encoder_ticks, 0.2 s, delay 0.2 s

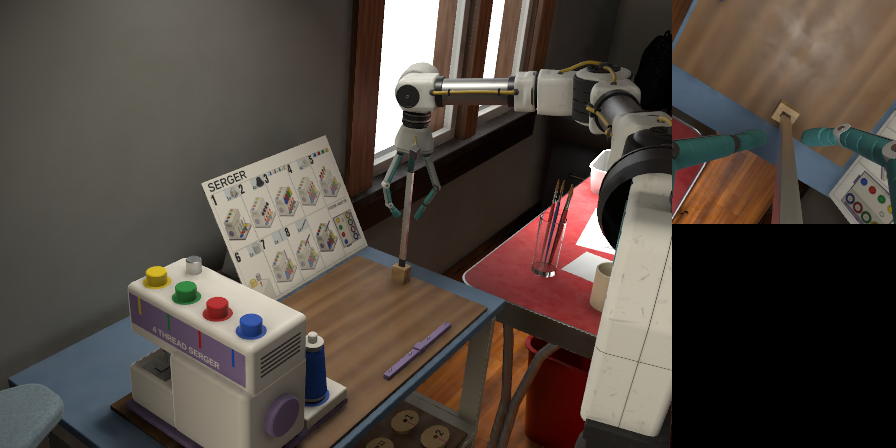R joints 93 78 -101 83 91 -82 16, 495 -647 970, 0 0 -100, 98 -19 0, 35, tips 0 -24 199, 21 12 199, -21 12 199. Torso joints 426. Base. Camera 67 786 1668, 35 -83 -44, -91 -41 4
3107,2934,904,2990,3086,1113,2228,35,0,-24,199,21,12,199,-21,12,199,426,0,0,2048

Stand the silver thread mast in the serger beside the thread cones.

3107,2937,905,2994,3085,1113,2229,20,0,-14,197,9,5,196,-8,5,196,426,0,0,2048
